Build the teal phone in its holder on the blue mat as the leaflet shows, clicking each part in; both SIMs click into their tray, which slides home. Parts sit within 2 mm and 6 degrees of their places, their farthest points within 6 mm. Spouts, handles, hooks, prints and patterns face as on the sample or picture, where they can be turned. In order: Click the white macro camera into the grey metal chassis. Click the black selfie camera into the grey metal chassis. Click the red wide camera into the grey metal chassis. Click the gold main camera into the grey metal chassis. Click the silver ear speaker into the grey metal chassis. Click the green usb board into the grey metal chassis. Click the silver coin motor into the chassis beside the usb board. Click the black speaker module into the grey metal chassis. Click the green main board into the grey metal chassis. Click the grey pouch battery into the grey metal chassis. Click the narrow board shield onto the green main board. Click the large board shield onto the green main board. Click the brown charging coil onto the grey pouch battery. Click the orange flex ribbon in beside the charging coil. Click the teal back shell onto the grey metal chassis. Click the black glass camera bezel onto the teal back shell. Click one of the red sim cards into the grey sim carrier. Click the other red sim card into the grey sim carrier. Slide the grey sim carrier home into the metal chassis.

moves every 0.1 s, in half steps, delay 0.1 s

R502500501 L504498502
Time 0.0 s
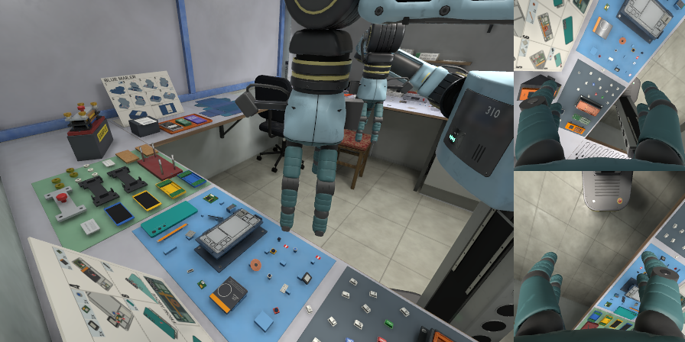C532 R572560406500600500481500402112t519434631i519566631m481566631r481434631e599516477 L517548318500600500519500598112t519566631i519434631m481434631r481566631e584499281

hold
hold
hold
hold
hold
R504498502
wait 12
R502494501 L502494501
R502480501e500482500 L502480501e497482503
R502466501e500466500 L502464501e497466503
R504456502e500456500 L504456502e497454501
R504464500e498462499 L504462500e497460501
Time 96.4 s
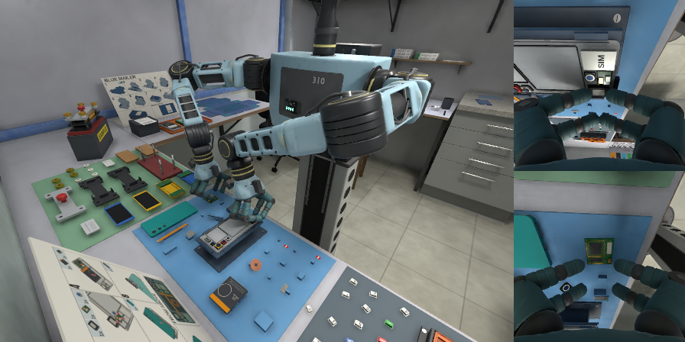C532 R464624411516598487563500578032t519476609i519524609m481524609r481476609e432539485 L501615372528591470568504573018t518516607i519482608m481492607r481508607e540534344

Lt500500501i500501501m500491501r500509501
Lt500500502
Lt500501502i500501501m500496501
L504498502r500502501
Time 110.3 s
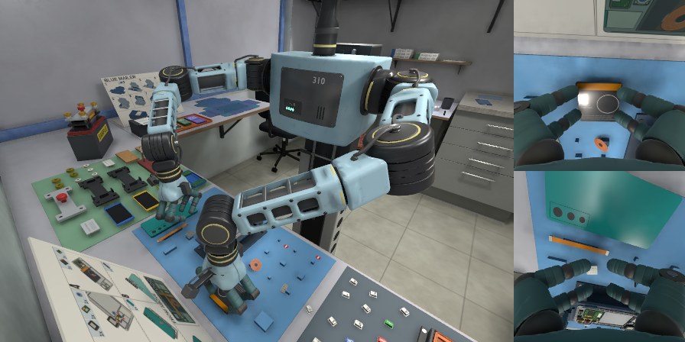C532 R448617377513599493542501591017t519483609i519516609m481517609r481483609e434540454 L485626326501600499423501564044t519528612i519468616m481468616r481528612e556544333

hold
L503498499t500496499i500508498m500507498r500493498
L503494499t500495498i500508497m500508497r500492497
L502488501
L503480503t500495498i500508497m500508497r500491496
L502460510t500494498i500509497m500509497
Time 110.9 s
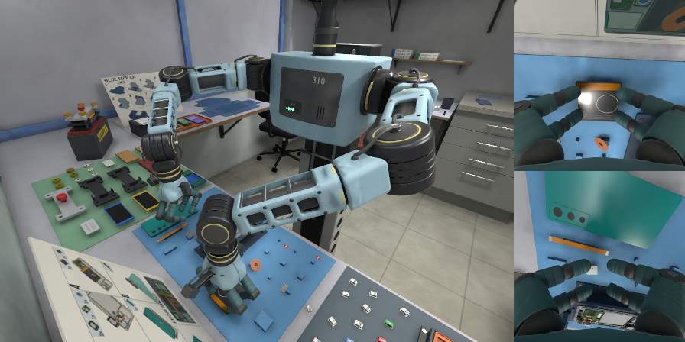C532 R448617377513599493542501591017t519483609i519516609m481517609r481483609e434540454 L485625326501600499423501564041t519527612i519470615m481470615r481527612e556543333

L503444523t500494497i500510496m500510496r500490495
L500434559500502500500t500493497i500511496m500511496r500489495
L499432600i500512495m500512495r500488495
L498442637501504498500t500492497i500513495m500513495
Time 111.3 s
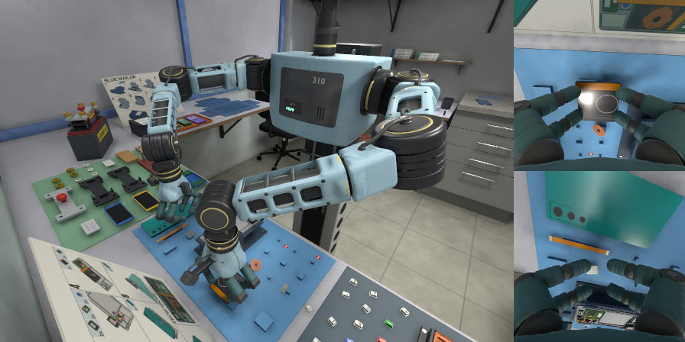C532 R448617377513599493542501591017t519483609i519516609m481517609r481483609e434540454 L485618329500600499423501564041t519527612i519470615m481470615r481527612e558539332

L498456659501504498500t500492496i500514494m500514494r500487494
L499480666503504499500
L498498657502504501500t500491496i500516493m500516493r500485493e454494525
L500514624e454502525
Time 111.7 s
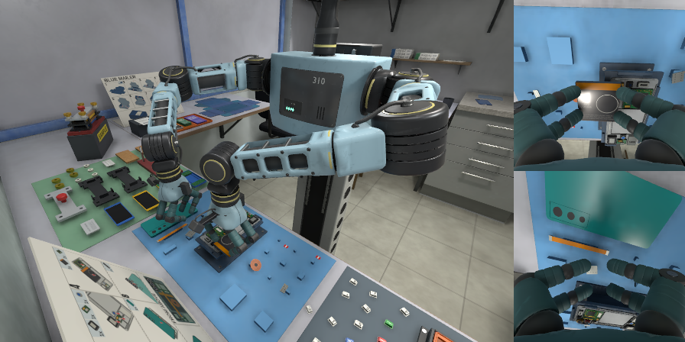C532 R448617377513599493542501591017t519483609i519516609m481517609r481483609e434540454 L484611355500600499425501566041t519527612i519470615m481470615r481527612e553534334

L501518586
L504518545503502499500
L504514521
hold
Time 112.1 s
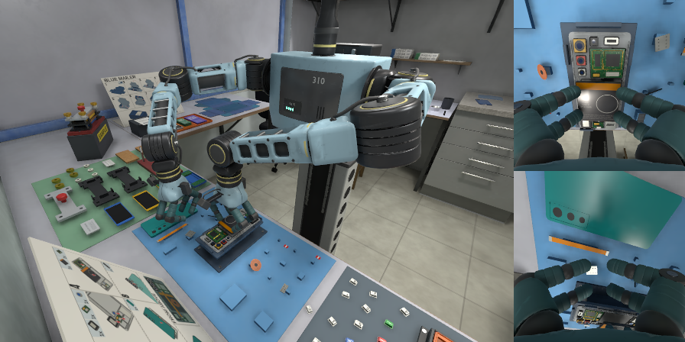C532 R448617377513599493542501591017t519483609i519516609m481517609r481483609e434540454 L484613369500600499426501567041t519527612i519470615m481470615r481527612e549535337

L502504501
L502502501
hold
hold
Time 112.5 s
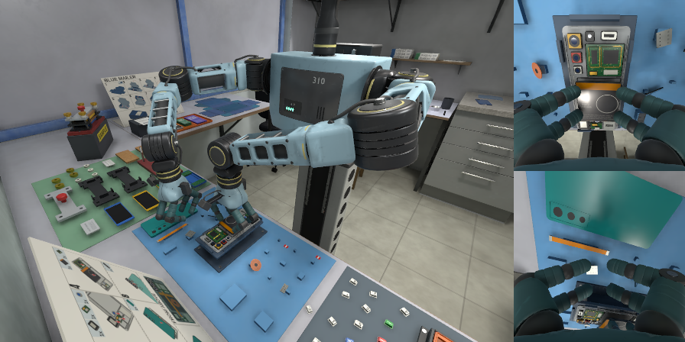C532 R448617377513599493542501591017t519483609i519516609m481517609r481483609e434540454 L484614369501600500426500567041t519527612i519470615m481470615r481527612e549535337

hold
hold
hold
L503498499
R503498499
hold
L504500500
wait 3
L502500501496498498500
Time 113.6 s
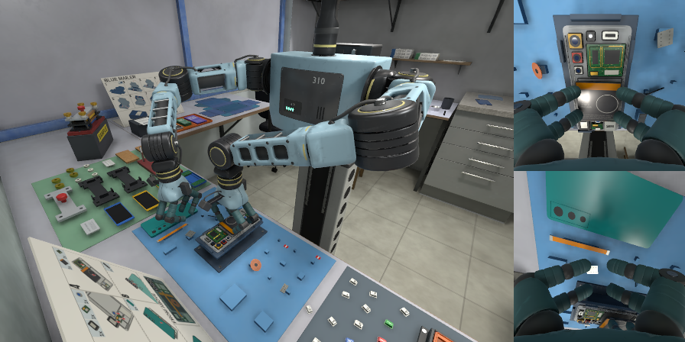C532 R448617377513599493542501591017t519483609i519516609m481517609r481483609e434540454 L484615369501600500426500567041t519527612i519470615m481470615r481527612e549535336

L499504502495498496500
L499506502494498493500
L498506504
L501504503
